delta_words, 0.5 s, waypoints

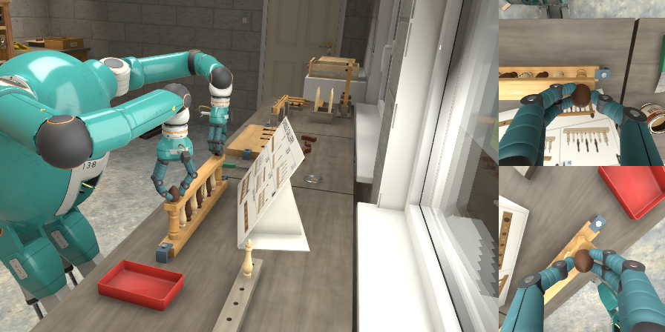R -162 437 972, -1 100 0, -85 -1 -53, 18, tips 0 -17 144, 12 18 146, -12 18 146. L -77 439 1341, 0 100 0, 29 0 96, 18, tips 0 19 144, 12 -16 145, -12 -17 145. Base. Camera 594, 2 35 94, 100 -6 0

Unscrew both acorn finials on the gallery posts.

R right 0 ccw 7 close 15t500531483i500472487m500472486 L left 1 up 2 near 1 ccw 6 close 15t500465479i500523490m500528487 B500500500
